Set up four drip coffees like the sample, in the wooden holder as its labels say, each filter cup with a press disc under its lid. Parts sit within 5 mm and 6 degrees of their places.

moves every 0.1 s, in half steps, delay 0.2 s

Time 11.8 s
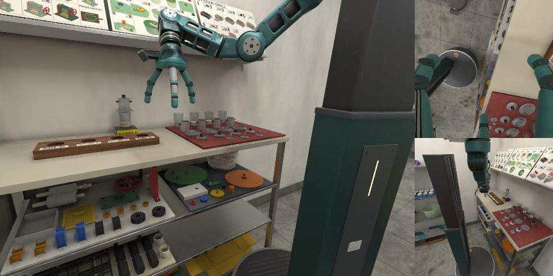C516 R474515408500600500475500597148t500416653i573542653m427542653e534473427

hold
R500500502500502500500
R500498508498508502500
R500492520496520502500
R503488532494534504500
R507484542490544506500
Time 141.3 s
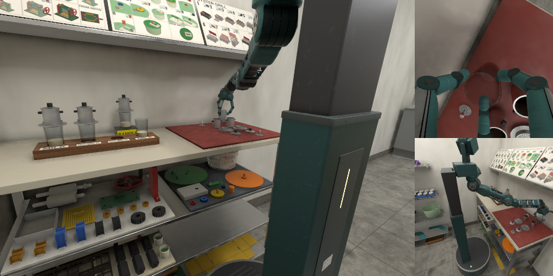C516 R528545579487597522550526417051t500465652i529517652m471517652e546494486

R447444429500486500500
R437458419498484500500
R437470419498482500500
R443480427498482500500
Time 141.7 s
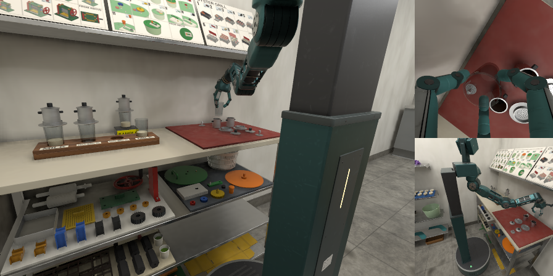C516 R520532569485596522557526422051t500465652i529517652m471517652e543504481

R451486437498486500500
R453488439498486502500
R451488437498486502500
R443488429498484500500
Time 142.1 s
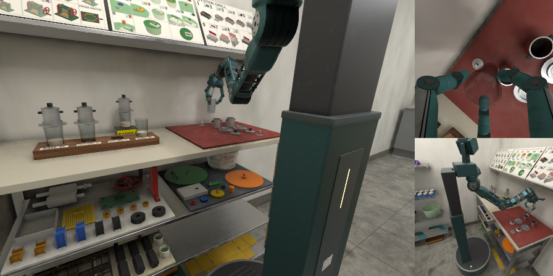C516 R508527553483597520566526429051t500465652i529517652m471517652e537512475

R435486421498482500500
R431486417500480500500
R430486415500480500500
R431486417498480500500
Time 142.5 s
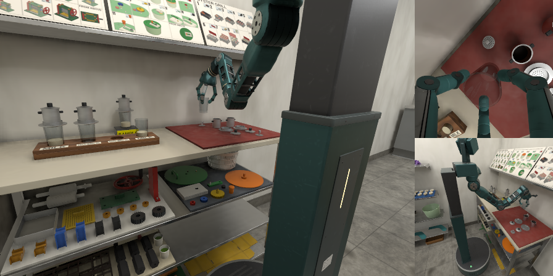C516 R496524538480597517573526437051t500465652i529517652m471517652e532517469

R431484417498480500500
R431484417498482500500
R429486419498482500500
R427486419500480500500
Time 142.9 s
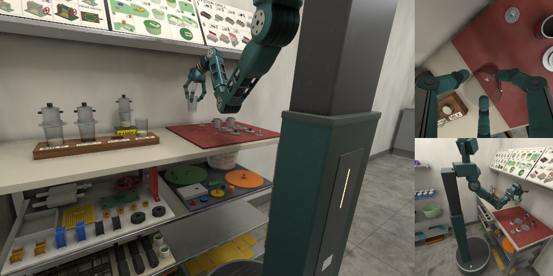C516 R481521519478597514582526449051t500465652i529517652m471517652e524521463

R427484419500480500500
R427484421498480500500
R425484423498482500500
R423484425500482502500
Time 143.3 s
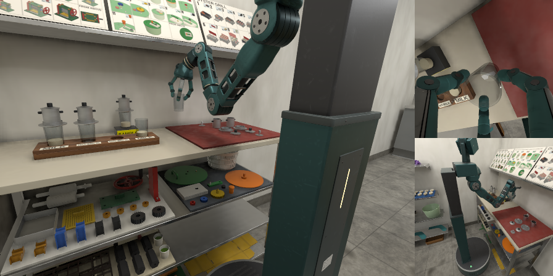C516 R465518502477597511588526461051t500465652i529517652m471517652e514522457

R421484427500480502500
R421486429498480500500
R425486435498482500500
R435488449500486500500
